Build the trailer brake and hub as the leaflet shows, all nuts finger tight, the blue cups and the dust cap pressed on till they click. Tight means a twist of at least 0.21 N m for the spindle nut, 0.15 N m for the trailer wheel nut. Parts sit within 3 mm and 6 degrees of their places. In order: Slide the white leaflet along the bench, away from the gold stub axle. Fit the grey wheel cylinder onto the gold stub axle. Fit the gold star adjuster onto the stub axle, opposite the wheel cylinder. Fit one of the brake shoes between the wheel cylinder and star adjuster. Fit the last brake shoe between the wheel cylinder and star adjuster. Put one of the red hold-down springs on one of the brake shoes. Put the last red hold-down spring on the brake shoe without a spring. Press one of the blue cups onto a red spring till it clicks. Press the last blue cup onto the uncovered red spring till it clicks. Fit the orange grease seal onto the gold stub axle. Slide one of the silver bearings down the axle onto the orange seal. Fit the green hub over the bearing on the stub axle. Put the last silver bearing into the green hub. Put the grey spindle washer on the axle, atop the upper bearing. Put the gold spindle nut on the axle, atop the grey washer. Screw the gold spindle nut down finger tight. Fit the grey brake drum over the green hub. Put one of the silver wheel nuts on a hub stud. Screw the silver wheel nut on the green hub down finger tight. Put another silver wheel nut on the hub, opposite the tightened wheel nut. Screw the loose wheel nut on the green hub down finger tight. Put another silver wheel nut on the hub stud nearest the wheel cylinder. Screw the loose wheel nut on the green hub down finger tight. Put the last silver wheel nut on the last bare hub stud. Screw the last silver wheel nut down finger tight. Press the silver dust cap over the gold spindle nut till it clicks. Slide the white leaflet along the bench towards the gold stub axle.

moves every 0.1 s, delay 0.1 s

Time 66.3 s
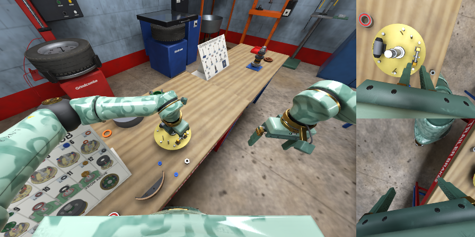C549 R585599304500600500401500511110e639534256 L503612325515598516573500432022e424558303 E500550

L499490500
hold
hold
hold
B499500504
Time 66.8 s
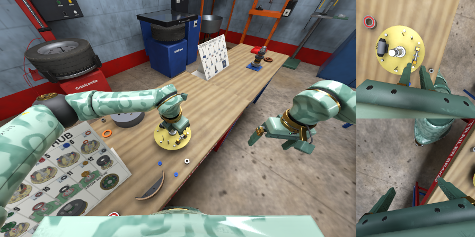C549 R585599304500600500401500511110e639534256 L503608325515598516573500432022e423555303 E500550

B496501515
B491502531
B486503546
B483504558
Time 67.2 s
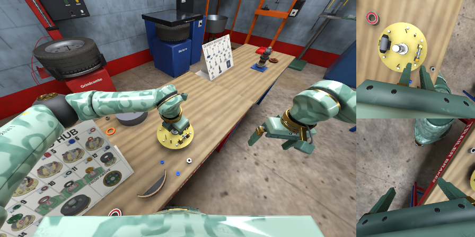C549 R585599304500600500401500511110e638534256 L503608324515598516573500432022e423555303 E500550

B481504566
B480504570
B480504570
B481504564
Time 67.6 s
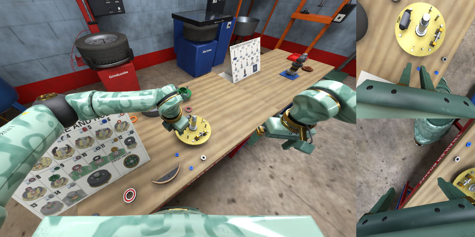C549 R585599304500600500401500511110e638534258 L503608325515598516573500432022e421555300 E500550

B484504555
B488503542
B492502526
hold
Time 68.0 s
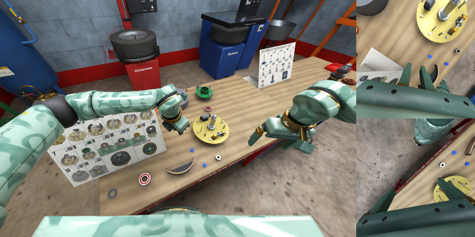C549 R585599304500600500401500511110e639534256 L503608325515598516573500432022e424555304 E500550

L501500500
hold
hold
hold
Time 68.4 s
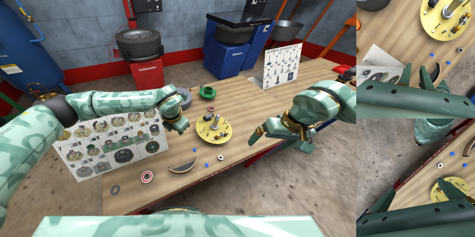C549 R585599304500600500401500511110e639534256 L503608325515598516573500432022e423555303 E500550

R491502498500514500460 L482497494499500501500
R482506497500529500460 L463495489498500502500
R475508496500539500460 L450494485497500503500
R473508495500544500460 L446493483496500503500
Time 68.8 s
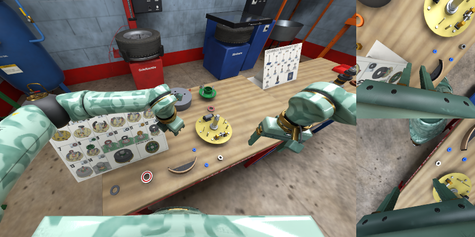C549 R581600303500600500405500531072e637535259 L495607322513598515573500432022e416554302 E500550

R473508494500545500460 L444493482496500503500
R473508495500546500500 L444493483496500504500
R472509495500546500500 L444493483496500504500
R472509495500546500500 L444492482496500504500
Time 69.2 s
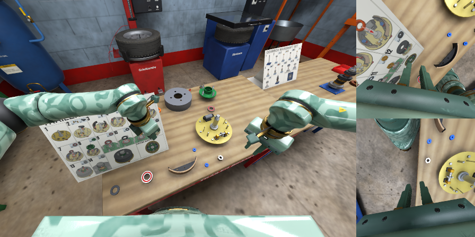C549 R570604301500600500443500582022e634537268 L473604315509599510573500432022e397549292 E500550

R472509495501546500500 L443492482496500504500
R472509495501546500500e484512523 L443493483496500504500
R473509495500546500500 L443493482496500504500
R473508495500546500500 L445493482496500504500
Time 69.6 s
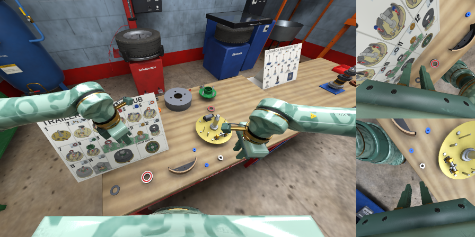C549 R559607299500600500499500600022e627543279 L452602309505600506573500432022e380544276 E500550

R473508495500546500500 L452494485496500503500
R473509495500546500500 L461495488497500503500
R473510495501546500500 L477497493
R472509495501545500500
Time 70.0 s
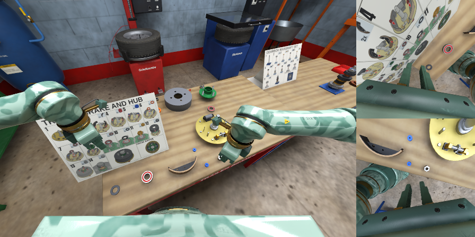C549 R547612297500600499568500573022e618551287 L429599301501600501573500432022e371540259 E500550

R473509495500545500500
R473509495500546500500
R472509495500546500500e474519511
R472509495501546500500e473509514 L500499499
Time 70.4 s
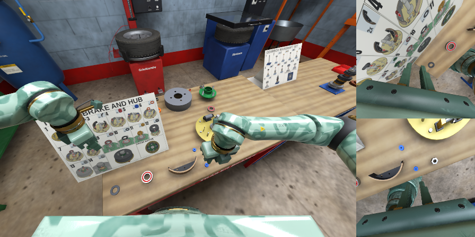C549 R535616295500600500599500515022e607562292 L427599301500600500573500432022e370539257 E500550

R473509495501546500500e473502516
R473508495500545500500e473499515
R472508495500545500500e472499514
R472509495500546500500e471502511
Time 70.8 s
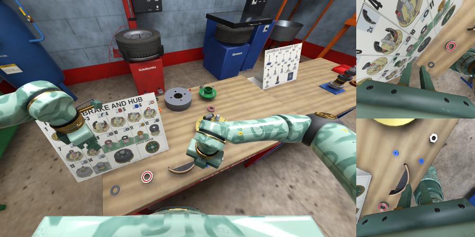C549 R524619293500600500590500457022e595564298 L427598301500600500573501432022e370539257 E500550

R473509495500546500500e472503510
R474509495500544501500e474509505
R479512496500536501500
R485514497500526500500
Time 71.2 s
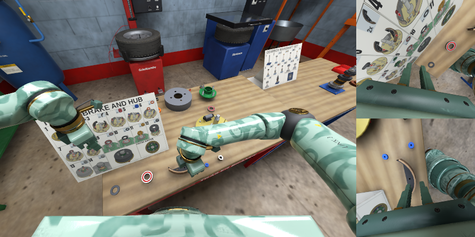C549 R511624290500600500538500407022e583566302 L427599301500600500573500432022e370539257 E500550

R492510498500514500500
hold
hold
hold
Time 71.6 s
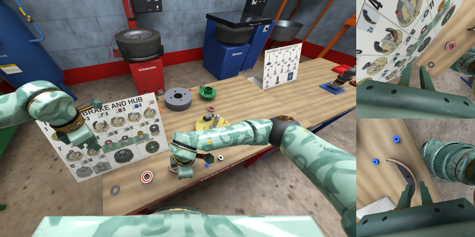C549 R507628289500600500514499401022e579571300 L427598301500600500573500432022e370539257 E500550

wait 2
L499500499
hold
L500500500
hold
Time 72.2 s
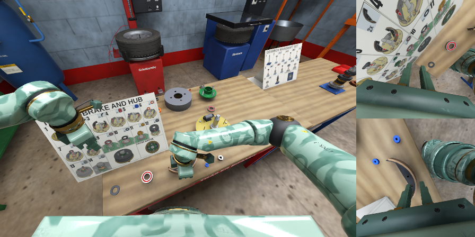C549 R507628289500600500514500401022e579571300 L427599300500600500573500432022e370539257 E500550

hold
R500511500501500500500
R499523501 L500500499
R499526501
R500522500
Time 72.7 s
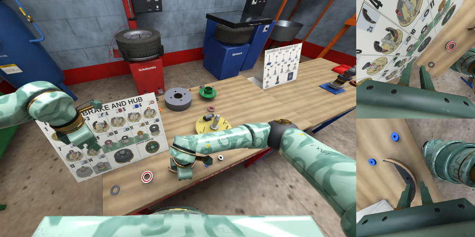C549 R507633290500600500514500401022e579574299 L427599301500600500573500432022e370539257 E500550

R500513499
hold
hold
R500499500500500500478
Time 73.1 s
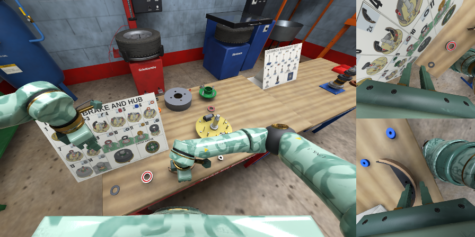C549 R507639290500600500514500401022e579577297 L427599300500600500573500432022e370539257 E500550

hold
hold
hold
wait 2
R505484504500497500500
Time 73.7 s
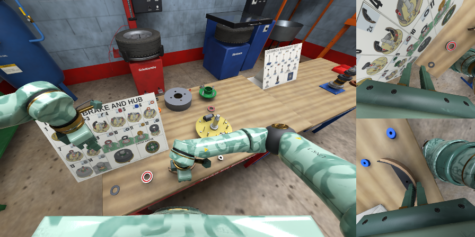C549 R507639290500600500514500401008e579577297 L427599300500600500573500432022e370539257 E500550

R511469510500493500500
R521464520500486500500
R529467527500480500500
R534470531500477500500
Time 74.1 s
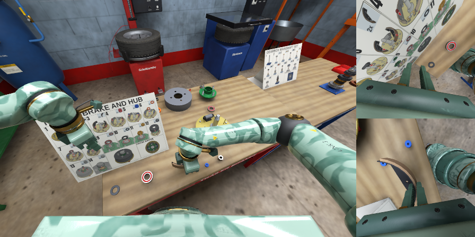C549 R513627296500600500529500404008e584569300 L427599300500600500573500432022e370539257 E500550

R535471531500477499500
R535471531500477499500
R534470532500477500500
R534471532500477500500
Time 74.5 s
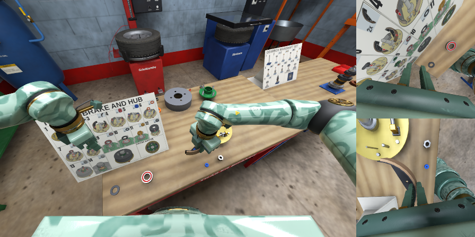C549 R528615309500600500559500420008e598555300 L427599300500600500573500432022e370539257 E500550

R535471531501476500500
R535471531501476500500
R535473531500476499500
R537481533500475499500
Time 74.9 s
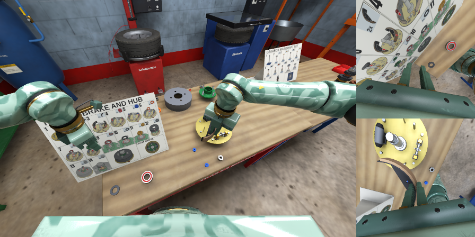C549 R542603323499600500583500445008e609542296 L427599300500600500573500432022e370539257 E500550

R538489535501474500500
R540495536501473500500
R540498536501473500500
R540503536501473500500
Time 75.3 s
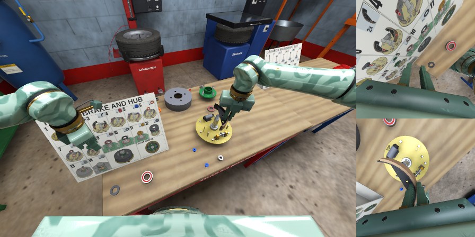C549 R558599338500600499598500480008e614536293 L427599300500600500573500432022e370539257 E500550

R538510534501474500500
R529525526501480499500
R519539516501487499500
R509543507501493500500
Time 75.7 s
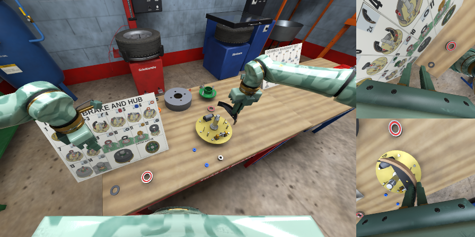C549 R572607351500600499599500513008e614536293 L427599300500600500573501432022e370539257 E500550

R502536502
R499521499
hold
R498500499500500500500
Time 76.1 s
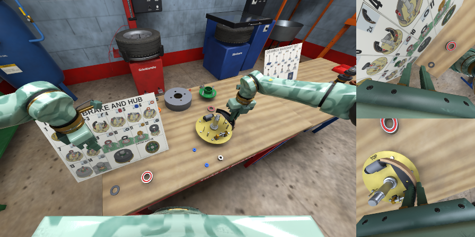C549 R574619352500600500599500517008e612544294 L427599300500600500573500432022e370539257 E500550

hold
hold
R500499499
hold
R499499500
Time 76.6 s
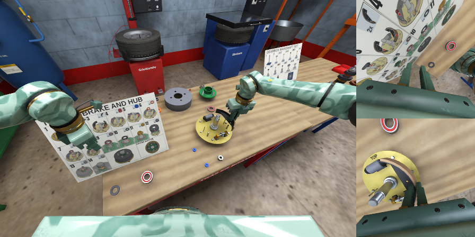C549 R573619352500600500599500517008e612544294 L427599300500600500573500432022e370539257 E500550

R496501502501499500500
R496506502
R498510501501500500500
R500514500
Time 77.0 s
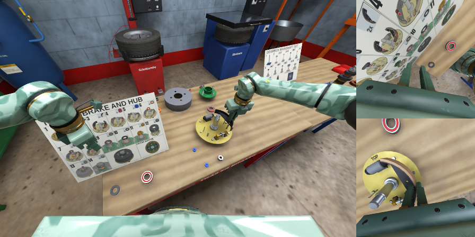C549 R572621353500600501598500518008e611545294 L427599300500600500573500432022e370539257 E500550

R500517499
R500514499
hold
R500500500
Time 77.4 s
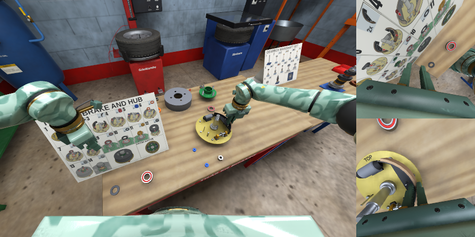C549 R572627353500600501599500517008e610548295 L427599300500600500573500432022e370539257 E500550

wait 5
R499499500
hold
hold
hold
R500500500500500500510
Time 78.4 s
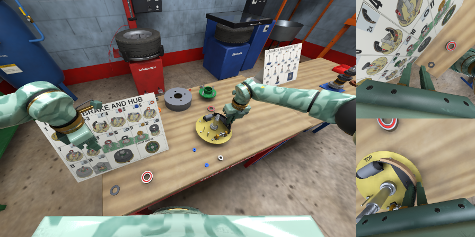C549 R572627353500600501599500517008e609548295 L427599300500600500573500432022e370539257 E500550

R500500500500500500508
hold
R500499499
R500495499
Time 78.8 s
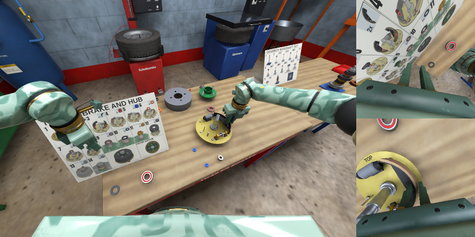C549 R572627353500600501599500517016e609548295 L427599300500600500573500432022e370539257 E500550

R500487499
R500481500
R501481500
R501486500
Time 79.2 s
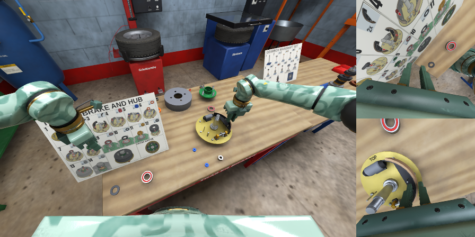C549 R572622353500600501598500517016e610546295 L427599300500600500573500432022e370539257 E500550

hold
hold
hold
L500484500
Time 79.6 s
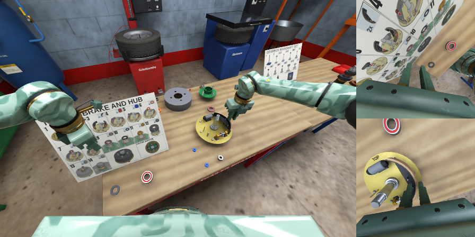C549 R572620353500600501599500517016e611544295 L427599300500600500573500432022e370539257 E500550

L500467500
R500499499 L501457499
L501454499
L500458500
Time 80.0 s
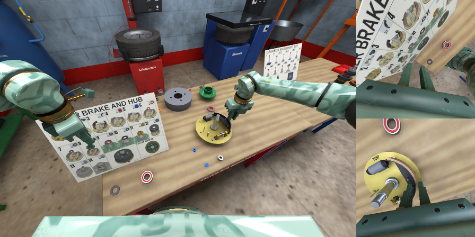C549 R572620353500600501598500517016e611544295 L427588300500600501573501432022e370536257 E500550

L500467500499499500500
L500481500
L500493500
hold
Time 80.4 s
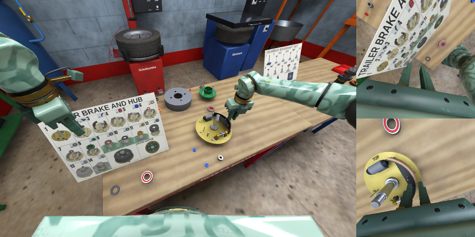C549 R572619353500600501599500517016e611544295 L427574301500600500574500432022e370532258 E500550

hold
B501499500
B503498497
B506496493
B510493488
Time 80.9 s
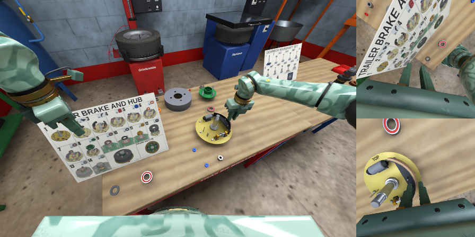C549 R572619353500600501599500517016e611544295 L427574301500600500574500432022e371532259 E500550

B513490485
B516487481
B519485478
B522484475
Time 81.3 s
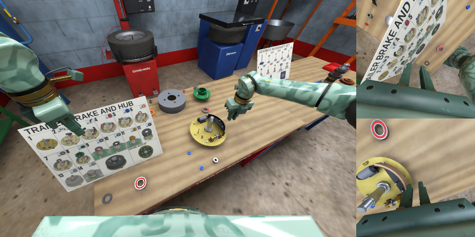C549 R572619353500600501599500517016e611544295 L427574300500600500574500432022e370532258 E500550

B524482473
B525481471
B526480469
B527479467
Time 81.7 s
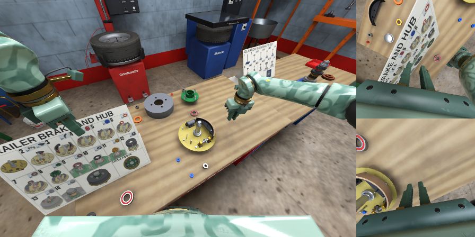C549 R572619353500600501599500517016e611544294 L427574300500600500574500432022e370532258 E500550

B528478467
R500500500 B528478468
B528479468
B527480469
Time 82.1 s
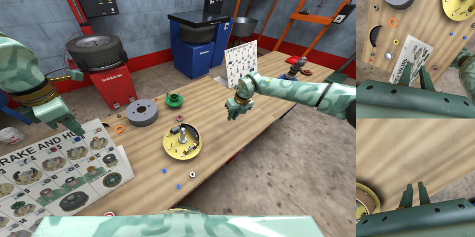C549 R572619353500600501599500517016e613544295 L427574300500600500574500432022e372532261 E500550

B525481470
B523482472
B522483475
B520485478
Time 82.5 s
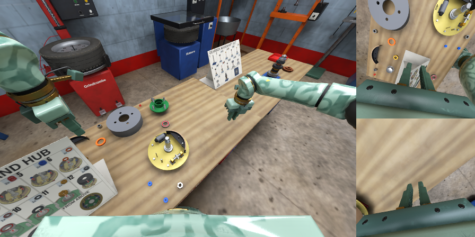C549 R572620353500600501599500517016e613544294 L427574300500600500574500432022e372532260 E500550

B516488481
B513490485
B510493489
B507495492
